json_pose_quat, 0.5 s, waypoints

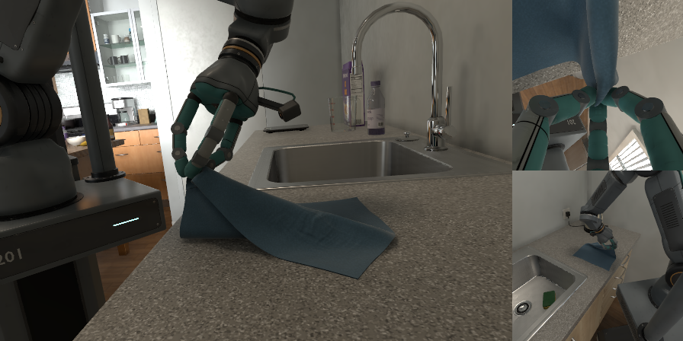R 397 150 1004, 5 -60 -80, 21 -77 60, 1, tips 0 -8 147, 7 6 148, -7 5 148. Camera 772 -52 1083, -76 61 -21, 64 76 -9
{"arm": {"position": [0.397, 0.150, 1.004], "rotation": [0.320, 0.941, 0.108, -0.011], "gripper": 0.001, "thumb": [0.000, -0.008, 0.147], "index": [0.007, 0.006, 0.148], "middle": [-0.007, 0.005, 0.148]}}

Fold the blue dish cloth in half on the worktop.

{"arm": {"position": [0.336, 0.163, 0.947], "rotation": [0.348, 0.923, 0.161, 0.032], "gripper": 0.009, "thumb": [0.000, 0.007, 0.138], "index": [-0.014, -0.008, 0.133], "middle": [0.015, -0.008, 0.132]}}
